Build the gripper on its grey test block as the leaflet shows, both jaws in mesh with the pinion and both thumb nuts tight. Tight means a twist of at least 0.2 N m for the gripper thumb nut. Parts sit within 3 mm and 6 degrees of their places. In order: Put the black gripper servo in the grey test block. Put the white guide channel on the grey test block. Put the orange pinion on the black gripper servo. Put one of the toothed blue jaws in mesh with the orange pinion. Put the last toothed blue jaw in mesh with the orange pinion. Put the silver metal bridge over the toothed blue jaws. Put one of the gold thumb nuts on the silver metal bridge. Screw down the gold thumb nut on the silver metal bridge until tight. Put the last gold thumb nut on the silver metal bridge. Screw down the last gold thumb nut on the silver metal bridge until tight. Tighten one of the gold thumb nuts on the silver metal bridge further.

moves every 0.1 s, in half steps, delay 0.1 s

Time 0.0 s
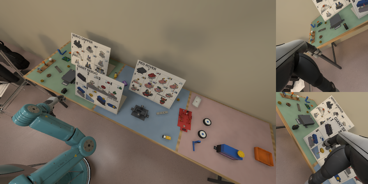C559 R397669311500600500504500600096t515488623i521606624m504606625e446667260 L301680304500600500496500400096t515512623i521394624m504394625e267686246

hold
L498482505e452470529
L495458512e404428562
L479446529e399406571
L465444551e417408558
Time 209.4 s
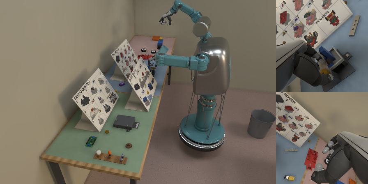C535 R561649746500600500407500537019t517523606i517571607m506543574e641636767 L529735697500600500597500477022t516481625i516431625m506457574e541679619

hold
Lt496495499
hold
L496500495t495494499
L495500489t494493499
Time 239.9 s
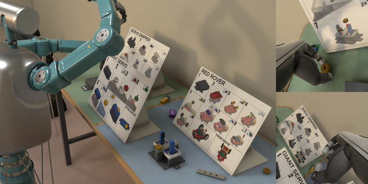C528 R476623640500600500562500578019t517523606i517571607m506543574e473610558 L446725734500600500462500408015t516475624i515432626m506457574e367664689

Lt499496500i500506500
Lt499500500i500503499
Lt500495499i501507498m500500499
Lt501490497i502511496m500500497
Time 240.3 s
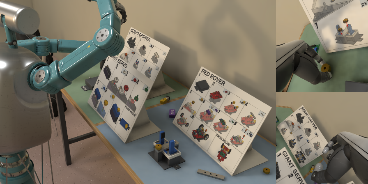C528 R476623640500600500562500578019t517523606i517571607m506543574e473610558 L446725734500600500462500408011t515473625i515437626m507457574e367664689

Lt501486496i502513496
Li502512496m500500497
Lt501486496i502513496m500500497
L500500500t501487497m500500497
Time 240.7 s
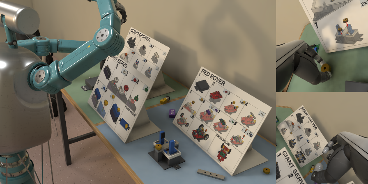C528 R476623640500600500562500578019t517523606i517571607m506543574e473610558 L446725734500600500462500408009t515472624i516438625m507456570e367664689

Lm500500497
hold
Lm500500497
L500492500
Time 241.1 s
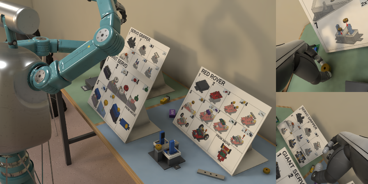C528 R476623640500600500562500578019t517523606i517571607m506543574e473610558 L446725734500600500462500408009t515472624i515438625m507456567e367664689

L500478500
L500456500m500499497
L499436502
L500418500e493452512
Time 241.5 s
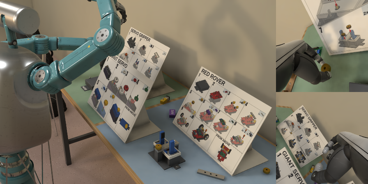C528 R476623640500600500562500578019t517523606i517571607m506543574e473610558 L446718734500600501462501408010t515472624i515438625m507456564e366662690

L500406500
L500400500
L500398500
L498398499
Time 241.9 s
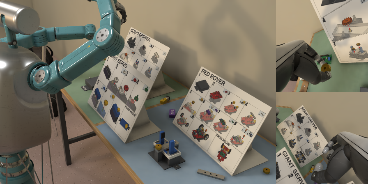C528 R476623640500600500562500578019t517523606i517571607m506543574e473610558 L446698734500600501462501408010t515472624i515438625m507455563e365651693

L497398501
L496406500
L492420502
L492446502
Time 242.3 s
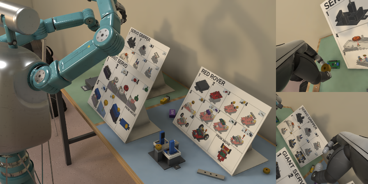C528 R476623640500600500562500578019t517523606i517571607m506543574e473610558 L445676735500600500462501408010t515472624i515438625m507455563e365639691

L495476502
hold
hold
L500500500 B500499499
B497493491
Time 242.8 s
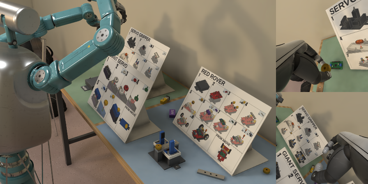C528 R476623640500600500562500578019t517523606i517571607m506543574e473610558 L444673735500600500462500408010t515472624i515438625m507455563e365638691

B493483476
B488472460
B484462446
B482456438
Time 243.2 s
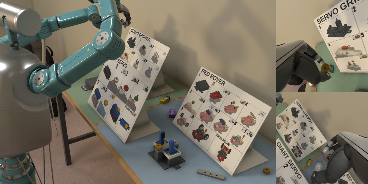C528 R483623625500600499567500574019t517523606i517571607m506543574e475610543 L458673722500600500455500410010t515472624i515438625m507455563e376638683

B480454434
B480455435
B482459440
B486466451
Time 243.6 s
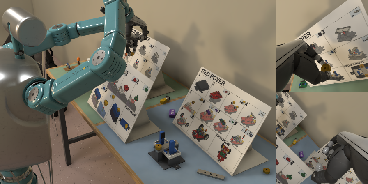C528 R500623577500600500581500559019t517523606i517571607m506543574e475610499 L494673677500600500439500421010t515472624i515438625m507455563e406638655

B490476465
B495487481
Lt502487496 B499494490
B500489485
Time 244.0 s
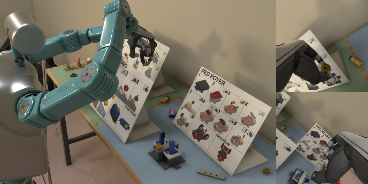C528 R504623548500600500587500549019t517523606i517571607m506543574e471610473 L510672648500600501430501429010t515472624i515438625m507455563e421638636

B500476469
B500463453
B500454441
B499449435
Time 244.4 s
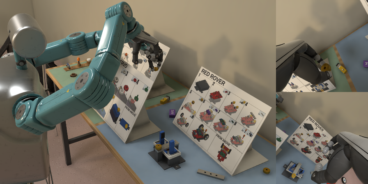C528 R510623522500600500592500540019t517523606i517571607m506543574e468610447 L527673621500600500423500437010t517472624i515438625m507455563e440638615

B498449433
B498452437
B499458445
B500467457
